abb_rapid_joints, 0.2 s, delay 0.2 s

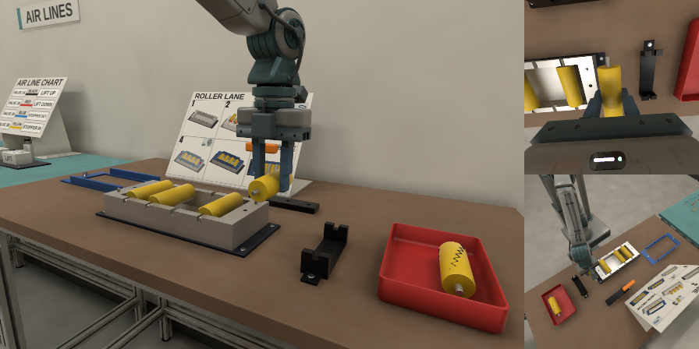R joints 19 10 -6 108 1 62 -21, 451 -179 109, 0 0 -100, -8 -100 0, 35. Torso joints 393. Base. Camera -3 -352 239, 90 38 -24, 39 -92 2
MoveAbsJ [18.9,9.9,-6.3,107.8,1.1,62.5,-21.0], vmax, fine, tool0;
g_MoveTo 34.5;
Set_torso [392.8];
Set_base [0.0,0.0,0.0];

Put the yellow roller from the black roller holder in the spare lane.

MoveAbsJ [9.2,6.7,-0.5,112.5,0.2,60.9,-5.3], vmax, fine, tool0;
g_MoveTo 0.0;
